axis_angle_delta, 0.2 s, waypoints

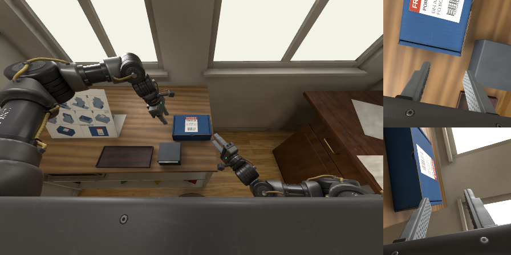R 438 -123 941, 85 53 -9, 10 0 99, 50. L 540 137 991, 0 -25 -97, -100 0 0, 50. Base. Head 0 56. Camera 121 1 1519, 56 0 -83, 0 -100 0

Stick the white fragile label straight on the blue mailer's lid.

right position: 0.0 0.0 0.0; rotation: -0.12 0.87 -0.47 0.1
left position: -0.1 1.7 0.5; rotation: 0.55 0.82 -0.14 0.2
base: 0.0 0.0 0.0
